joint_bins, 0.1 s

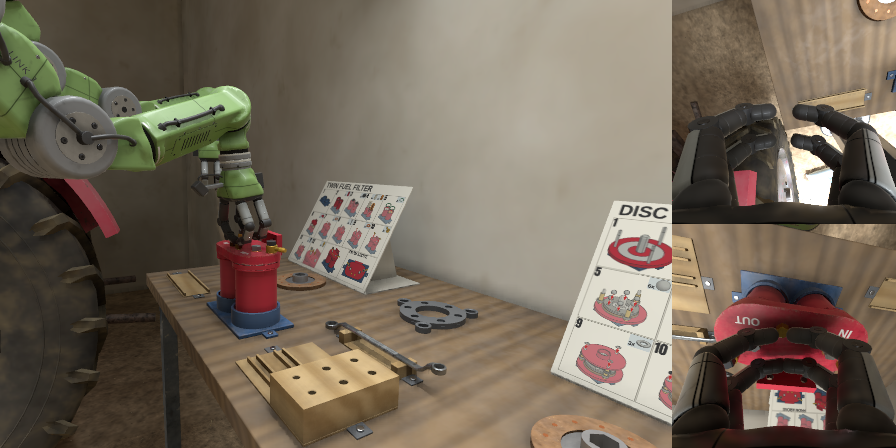R joints -30 0 30 80 132 128 64, 473 20 957, 14 3 -99, -18 98 0, 7, tips 19 -12 131, 18 11 132, -18 5 129, -18 -6 129. L joints 30 17 45 45 52 -138 99, 528 459 1032, 0 0 -100, -24 -97 0, 15, tips 19 15 131, 18 -16 131, -18 -15 131, -18 16 131. Torso joints 847. Base. Camera 195 -734 1109, 54 83 -14, 84 -54 2

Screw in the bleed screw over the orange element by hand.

127 131 125 128 119 135 167 0 128 128 128 128 128 128 128 128 128 128 128 128 128 128 128 128 128 128 128 31 128 128 128 128 128 128 128 128 128 128 128 128 128 128 128 128
